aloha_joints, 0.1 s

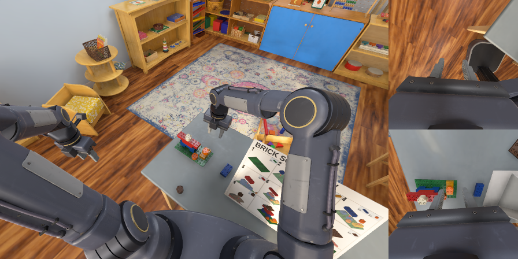R joints -23 55 6 76 -26 61 61, 522 14 156, 1 0 -100, -33 -94 0, 45. L joints 40 7 -8 110 -16 49 -38, 278 487 187, 0 0 -100, 1 -100 0, 45. Torso joints 500. Base. Camera 47 17 767, 61 12 -78, 20 -98 0
[0.696, 0.124, -0.141, 1.926, -0.283, 0.851, -0.659, 0.40, -0.397, 0.953, 0.097, 1.334, -0.453, 1.057, 1.061, 0.41, 0.500, 0.000, 0.000, 0.000]

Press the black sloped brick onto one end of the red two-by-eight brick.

[0.696, 0.124, -0.141, 1.926, -0.284, 0.850, -0.659, 0.40, -0.301, 0.864, 0.095, 1.413, -0.464, 1.041, 0.933, 0.41, 0.500, 0.000, 0.000, 0.000]
